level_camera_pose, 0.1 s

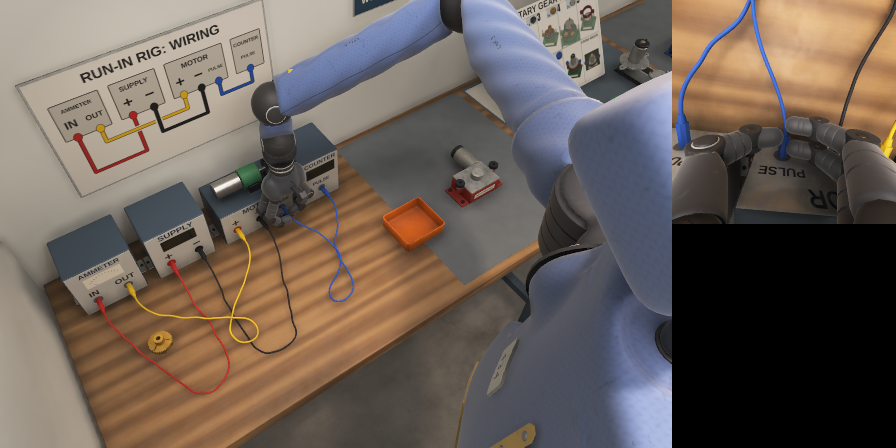R -151 1107 899, -1 100 1, -80 0 -60, 2, tips 0 -12 158, 15 11 160, -15 14 160. Base. Camera 1142, -2 79 62, 100 3 0
R462777475499600501420500440002t500500500i500500500m500500500 B500500500

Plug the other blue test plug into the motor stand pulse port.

R462777475499600501420499440000t500515491i500486492m500485492
